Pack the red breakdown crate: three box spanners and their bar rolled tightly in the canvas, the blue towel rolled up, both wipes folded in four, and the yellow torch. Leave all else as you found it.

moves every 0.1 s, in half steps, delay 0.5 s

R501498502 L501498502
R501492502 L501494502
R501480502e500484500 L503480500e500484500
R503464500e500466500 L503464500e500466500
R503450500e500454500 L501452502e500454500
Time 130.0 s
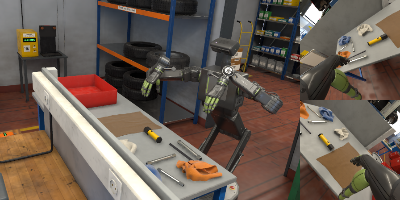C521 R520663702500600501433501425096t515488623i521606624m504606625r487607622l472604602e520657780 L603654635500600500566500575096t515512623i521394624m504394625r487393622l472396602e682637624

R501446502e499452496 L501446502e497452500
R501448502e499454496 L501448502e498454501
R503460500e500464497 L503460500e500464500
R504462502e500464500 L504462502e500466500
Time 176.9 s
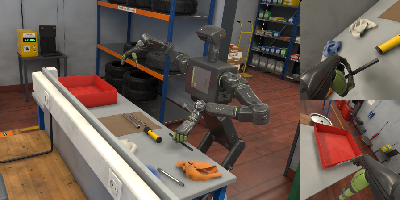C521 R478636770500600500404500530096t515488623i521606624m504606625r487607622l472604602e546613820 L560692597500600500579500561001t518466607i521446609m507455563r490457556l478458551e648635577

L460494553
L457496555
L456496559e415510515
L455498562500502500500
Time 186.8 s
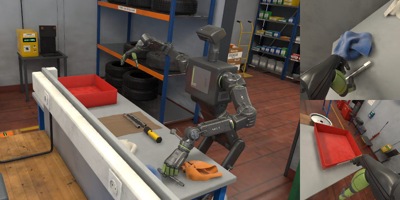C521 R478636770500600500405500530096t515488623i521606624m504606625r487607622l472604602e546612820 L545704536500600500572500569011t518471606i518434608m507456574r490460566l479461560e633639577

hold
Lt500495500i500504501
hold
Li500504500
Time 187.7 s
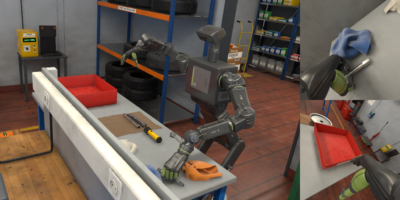C521 R478636770500600500404500530096t515488623i521606624m504606625r487607622l472604602e546612820 L545708535500600500572500569007t517468606i518437607m507456574r490460566l479461560e632641578

Li501505500
Li501505500
Li500501500
Lt500497499i500501499m500500499r500500499l500500499
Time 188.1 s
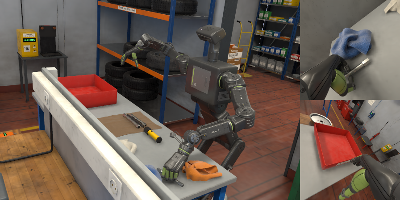C521 R478636770500600500404500530096t515488623i521606624m504606625r487607622l472604602e546612820 L545708535500600500572500569007t517471606i518441607m507456574r490460566l479461560e632641578

Lt500494498i500503498m500500497r500500497l500500497
Lt501493497i501504497l501500497
Lm500500497r500500497
Lt500495498i501506498m500500497r500500497l501499497
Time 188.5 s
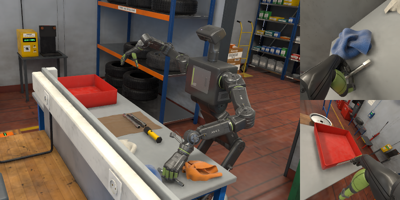C521 R478636770500600500404500530096t515488623i521606624m504606625r487607622l472604602e546612820 L545707535500600500572500569006t517471606i519445608m507456574r490460566l479461560e632641578

Lm500500497
Lt500497498m500500497r500500497
Lm500500497r500500497l500500498
hold
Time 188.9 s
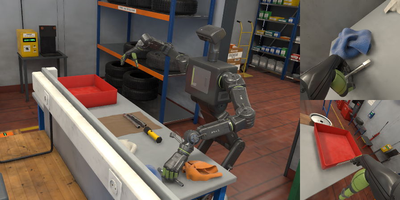C521 R478636770500600500404500530096t515488623i521606624m504606625r487607622l472604602e546612820 L545708535500600500572500569002t518468606i519446607m507456572r490460564l479461558e632641578

L503500500m500500497r500499497l500500498
L503492500
L502484499m500500497l500499498
L500478500
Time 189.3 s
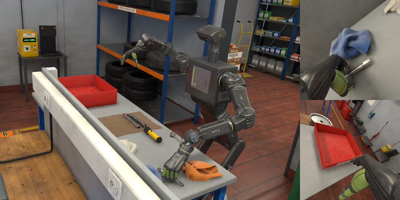C521 R478636770500600500404500530096t515488623i521606624m504606625r487607622l472604602e546612820 L545707535500600500573500569002t518467607i519445608m507456568r490460561l479460555e632641578

L501476502m500499498r499499499
L503476500
L501478502
L499478506t499497498i501508496r500498499l500499500
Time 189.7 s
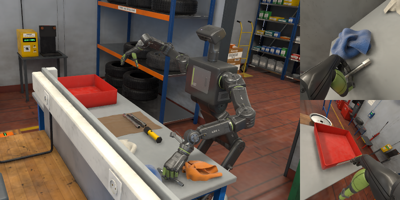C521 R478636770500600500404500530096t515488623i521606624m504606625r487607622l472604602e546612820 L545707535500600500573500569002t518467607i519444609m507456565r490459558l479460553e632641578

L498476510
L497474515
L496472524
L495470532
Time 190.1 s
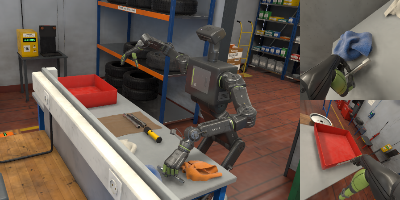C521 R478636770500600500404500530096t515488623i521606624m504606625r487607622l472604602e546612820 L545703535500600500572500569002t518467606i518444609m507455563r490459556l478459551e633639577

L492468540
L488470546
L486474553e496488498
L482478561500502500500
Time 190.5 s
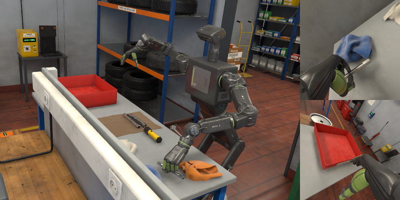C521 R478636770500600500404500530096t515488623i521606624m504606625r487607622l472604602e546612820 L544698537500600500573500569002t518467607i518444609m507455563r490457556l478458551e634638577

L480484570i502508495
L478490577500504500500
L475494580
L473496584502504499500
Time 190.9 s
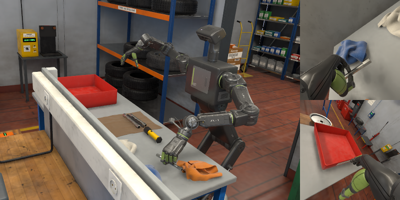C521 R478636770500600500405500530096t515488623i521606624m504606625r487607622l472604602e546612820 L542692546500600500572500569002t517467607i518444609m507455563r490457556l478458551e635636577

L473498587502504499500e463506505
L473498587500504500500e458504506
L471496585500504500500e455506508
L473496587501504502500e452508511
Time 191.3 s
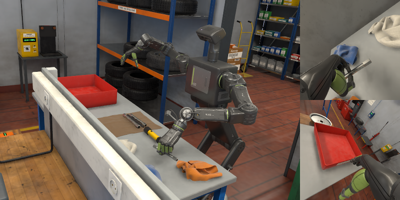C521 R478636770500600500405500530096t515488623i521606624m504606625r487607622l472604602e546612820 L537689560500600500574500568002t517467607i519444609m507455563r490457556l478458551e632635577

L473498587501504502500
L474498585500504500500
L473496584
L473498584500504500500
